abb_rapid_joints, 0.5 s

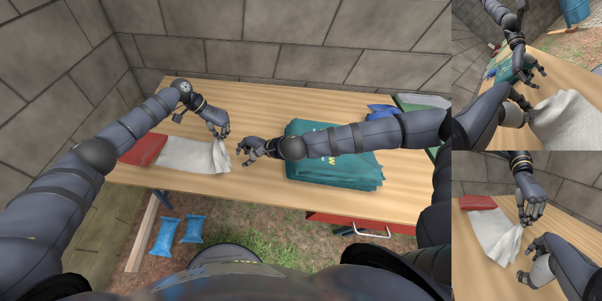R joints 87 50 -124 118 16 -28 105, 466 -97 865, -6 40 -92, 95 30 7, 23, tips 15 21 124, 16 73 125, 7 43 75, -10 40 66, -21 39 60. L joints 63 13 -65 60 101 -76 -74, 553 -25 895, -4 -13 -99, 33 93 -14, 0, tips 17 -38 125, 20 -53 126, 9 -50 127, -12 -47 122, -27 -49 109. Torso joints 717. Base. Head -5 55. Camera 122 -7 1417, 57 -5 -82, -9 -100 0
T_ROB_R: MoveAbsJ [87.1,50.0,-124.1,118.1,16.1,-27.8,105.2], vmax, fine, tool0;
T_ROB_R: g_MoveTo 22.5;
T_ROB_R: Set_thumb [15.0,20.7,124.2];
T_ROB_R: Set_index [15.6,73.2,125.5];
T_ROB_R: Set_middle [6.5,43.3,74.8];
T_ROB_R: Set_ring [-9.5,40.4,65.5];
T_ROB_R: Set_little [-21.3,39.2,59.8];
T_ROB_L: MoveAbsJ [62.9,13.3,-65.0,60.4,100.9,-75.9,-73.6], vmax, fine, tool0;
T_ROB_L: g_MoveTo 0.0;
T_ROB_L: Set_thumb [16.6,-38.0,125.3];
T_ROB_L: Set_index [20.4,-52.5,126.2];
T_ROB_L: Set_middle [8.5,-50.4,126.9];
T_ROB_L: Set_ring [-12.4,-46.9,121.5];
T_ROB_L: Set_little [-27.2,-48.9,109.5];
Set_torso [716.6];
Set_base [0.0,0.0,0.0];
Set_head [-5.0,55.0];

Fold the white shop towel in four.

T_ROB_R: MoveAbsJ [82.9,47.9,-120.0,114.9,23.0,-32.4,115.5], vmax, fine, tool0;
T_ROB_R: g_MoveTo 22.6;
T_ROB_R: Set_thumb [15.1,20.6,124.2];
T_ROB_R: Set_index [15.5,73.4,125.5];
T_ROB_R: Set_middle [6.0,43.3,75.0];
T_ROB_R: Set_little [-20.8,39.2,60.2];
T_ROB_L: MoveAbsJ [63.0,13.4,-64.9,60.5,101.0,-76.0,-73.5], vmax, fine, tool0;
T_ROB_L: Set_thumb [19.2,-73.7,107.5];
T_ROB_L: Set_index [19.3,-30.8,116.7];
T_ROB_L: Set_middle [4.7,-37.4,119.7];
T_ROB_L: Set_ring [-12.4,-47.3,121.6];
T_ROB_L: Set_little [-27.5,-49.3,109.5];
Set_torso [715.1];
Set_head [-4.9,55.0];
